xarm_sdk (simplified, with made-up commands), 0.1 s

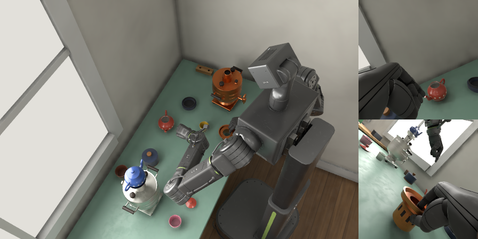R 322 -120 53, 31 42 -85, 50 69 53, 0, tips 12 31 103, 14 45 105, 6 37 57, -8 34 51, -17 33 47. L 465 92 215, 37 -37 -85, -92 -24 -30, 0, tips 17 -37 68, 14 -40 105, 5 -37 62, -8 -34 56, -19 -33 50. Base. Camera -231 704 1748, 41 -35 -84, -74 -66 -9
right.set_servo_cartesian([322.0, -120.3, 52.8, 148.3, -0.1, 143.7])
right.set_gripper_position(0)
right.move_thumb(12.4, 31.1, 103.3)
right.move_index(13.9, 44.7, 104.6)
right.move_middle(5.6, 37.1, 56.7)
right.move_ring(-8.2, 33.6, 51.3)
right.move_little(-17.5, 33.0, 46.8)
left.set_servo_cartesian([465.2, 92.1, 214.7, -160.6, -25.4, -84.1])
left.set_gripper_position(0)
left.move_thumb(17.3, -36.6, 67.5)
left.move_index(14.4, -40.2, 104.6)
left.move_middle(5.2, -36.7, 62.2)
left.move_ring(-8.3, -34.0, 55.8)
left.move_little(-18.9, -32.7, 50.1)
base.move(0.0, 0.0, 0.0)

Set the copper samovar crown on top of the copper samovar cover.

right.set_servo_cartesian([330.1, -132.3, 102.4, 148.1, -0.1, 143.8])
right.move_thumb(17.4, 59.1, 89.3)
right.move_index(19.6, 17.9, 88.3)
right.move_middle(5.5, 37.1, 55.3)
right.move_ring(-8.2, 33.6, 49.3)
right.move_little(-17.5, 32.9, 44.8)
left.set_servo_cartesian([465.1, 91.9, 214.8, -160.5, -25.4, -84.1])
left.move_thumb(17.3, -36.7, 67.3)
left.move_index(13.8, -40.0, 104.5)
left.move_middle(5.2, -36.7, 62.1)
left.move_ring(-8.3, -34.1, 55.8)
left.move_little(-18.9, -32.7, 50.6)
base.move(0.0, -0.1, 0.0)
